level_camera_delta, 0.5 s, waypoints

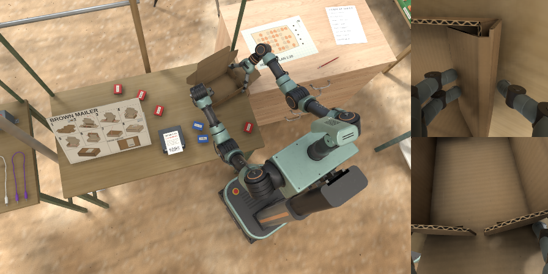R 258 1576 886, -56 75 -35, -51 2 86, 126, tips 0 -87 138, 12 84 141, -12 75 146. L 81 1558 761, 15 93 34, -82 30 -49, 46, tips 0 30 145, 12 -35 147, -12 -30 146. Base. Camera 1601, 6 95 32, 100 -6 0

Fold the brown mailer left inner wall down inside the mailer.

R501503499499500499500t500502501i500494503m500502499 L492503495500500500491t500490500i500500499m500499500 B500500500
